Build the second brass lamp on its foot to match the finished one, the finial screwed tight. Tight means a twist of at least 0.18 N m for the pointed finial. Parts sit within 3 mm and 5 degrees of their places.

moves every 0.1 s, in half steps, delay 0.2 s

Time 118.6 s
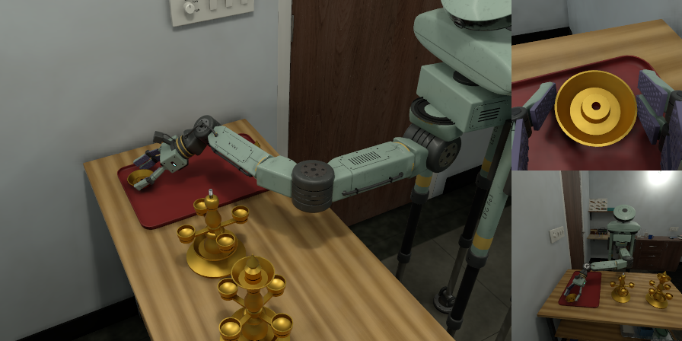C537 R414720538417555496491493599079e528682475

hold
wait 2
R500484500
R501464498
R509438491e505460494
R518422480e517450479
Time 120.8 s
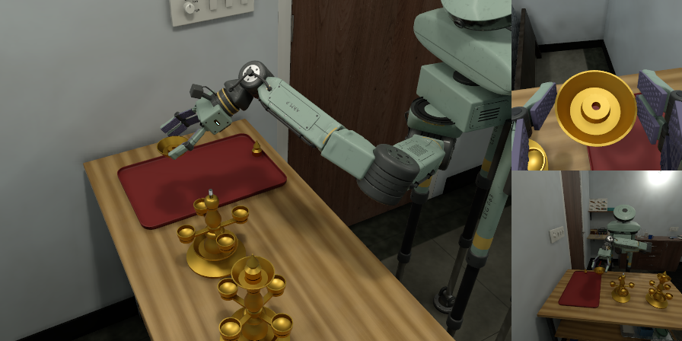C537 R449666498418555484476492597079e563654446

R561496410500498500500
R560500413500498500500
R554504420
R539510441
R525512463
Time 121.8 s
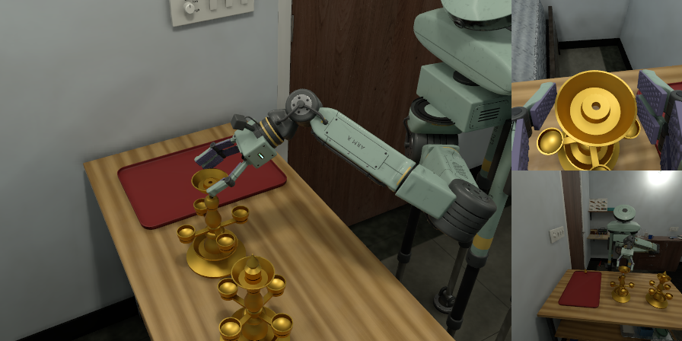C537 R472666466418555482474492596079e594663432

R500504500
R500508500
R501510498
R503512499
R502512501
R500512500
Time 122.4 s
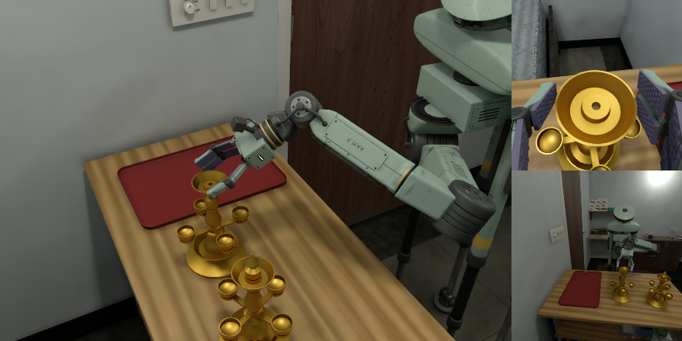C537 R472668466418555482474492596079e594664432

R500516500
R498520499
R498524499
R496526500
R496514498
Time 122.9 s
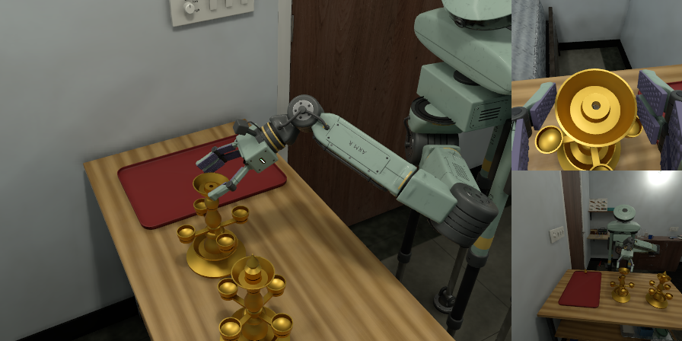C537 R472669466418554482474492596079e595666431

hold
hold
R498500499503500488500
R498496499506500478500
R500496500504500482500
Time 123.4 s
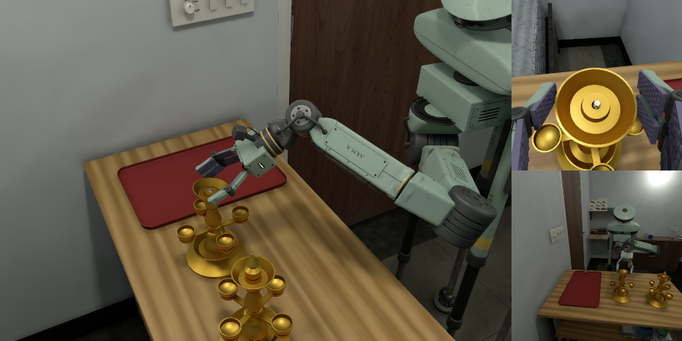C537 R472672466418555482474492596079e594667431

hold
hold
R501500498
R501502498
R501504498
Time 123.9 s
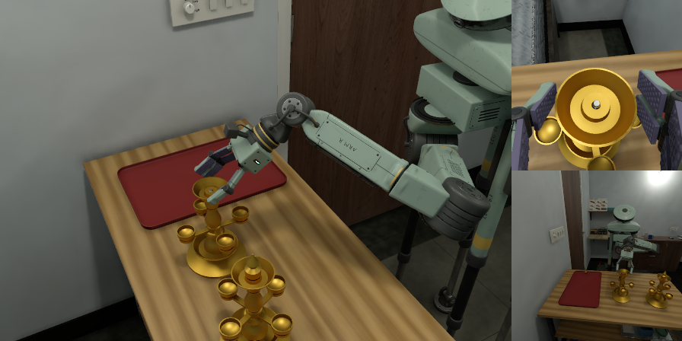C537 R471672466425564484473492596078e591663433

R502504501
hold
hold
R500500500501500498500
R500496500
R500494500
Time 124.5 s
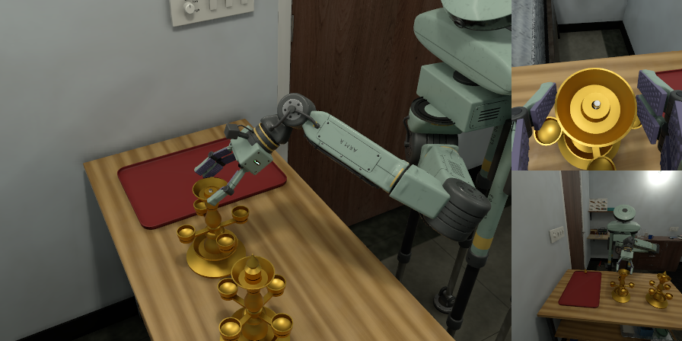C537 R471672466424563484473492596078e591663432

hold
R502498501
R502502501
R500504500
R500506500
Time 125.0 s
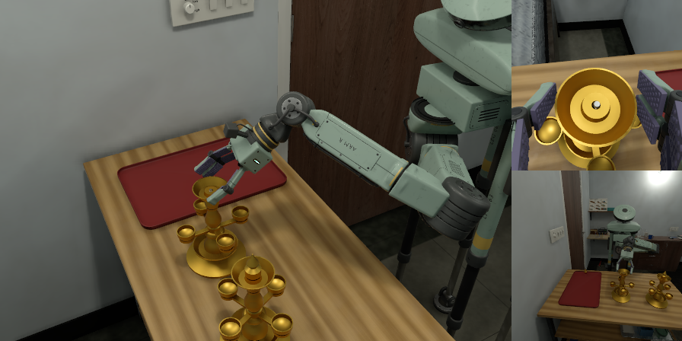C537 R471672466425564484473492596078e591663433

hold
hold
R500500500
R500496500
R500494500
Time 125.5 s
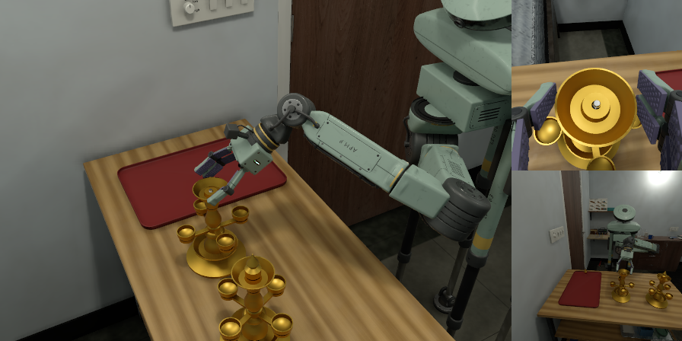C537 R471673466424564484473492596078e591663432

hold
R500500500
hold
R500504500
R500504500
